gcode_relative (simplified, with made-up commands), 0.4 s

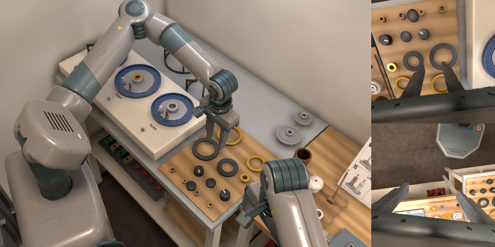R 432 -262 274, 0 0 -100, 0 100 0, 128. L 552 154 92, -1 1 -100, -28 96 1, 45. Base. Camera 108 -522 1135, 28 58 -77, 90 -44 0

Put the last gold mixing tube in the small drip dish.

T1 G91 G1 X0.0 Y-0.8 Z-0.2
T2 G91 G1 X26.6 Y-96.4 Z-13.2
